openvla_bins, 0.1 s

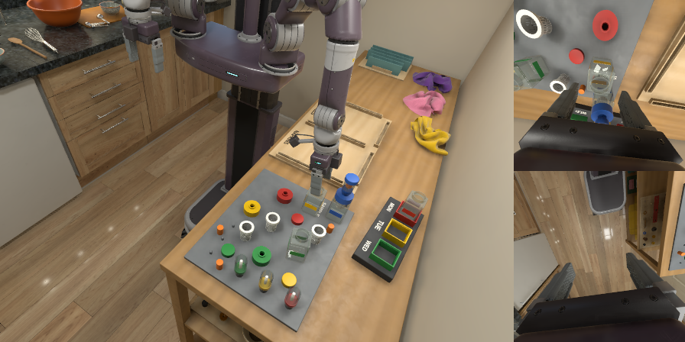R -336 -331 931, -10 71 70, 85 43 -31, 94. L 192 35 917, 4 78 63, 52 -56 65, 74. Base. Camera 1641, 10 -71 -69

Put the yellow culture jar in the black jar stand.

128 128 128 128 128 128 255 127 134 134 128 127 127 199 128 128 128
